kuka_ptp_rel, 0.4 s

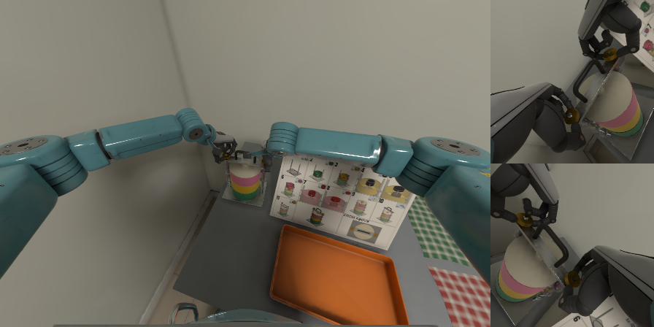R joints 83 25 -90 97 42 -77 79, 549 -76 194, 0 0 -100, 100 -2 0, 13, tips 17 27 106, 18 65 108, 6 45 64. L joints 84 28 -89 82 65 -50 27, 587 74 191, 0 0 -100, -83 56 0, 14, tips 16 -26 107, 20 -66 108, 6 -44 74. Torso joints 352. Base. Head 0 46. Camera 133 0 629, 69 0 -72, 0 -100 0

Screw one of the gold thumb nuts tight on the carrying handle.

R: PTP_REL {A1 0.01, A2 0.05, A3 0.00, A4 0.12, A5 -0.02, A6 -0.04, A7 0.05}
R: GRIP(9.3)
L: PTP_REL {A1 0.01, A2 0.03, A3 0.00, A4 0.11, A5 -0.07, A6 -0.04, A7 0.09}
L: GRIP(19.6)
L: SET_thumb({thumb_x 1.4, thumb_y 3.3, thumb_z -0.9})
L: SET_index({index_x -2.3, index_y -4.5, index_z -1.0})
